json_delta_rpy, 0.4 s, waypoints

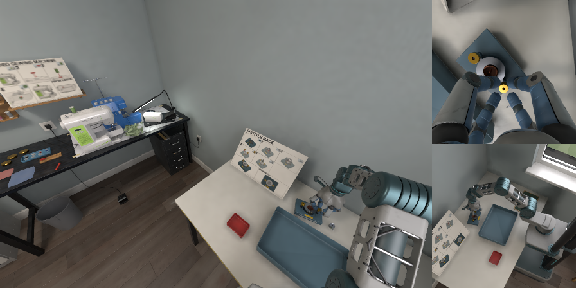R 661 68 823, 0 0 -100, 31 -95 0, 26, tips 0 -22 158, 22 0 157, 0 22 157, -22 0 157. Base. Camera 4 221 1565, 58 53 -62, 67 -74 0

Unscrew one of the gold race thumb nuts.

{"arm": {"position": {"x": 0.1, "y": 0.1, "z": -4.1}, "rotation": {"roll": 0.0, "pitch": 0.1, "yaw": -56.5}, "thumb": {"thumb_x": 0.0, "thumb_y": 0.1, "thumb_z": 0.0}, "index": {"index_x": -1.5, "index_y": 0.0, "index_z": 0.0}, "middle": {"middle_x": 0.0, "middle_y": 0.1, "middle_z": 0.0}, "ring": {"ring_x": 0.3, "ring_y": 0.0, "ring_z": -0.1}}}
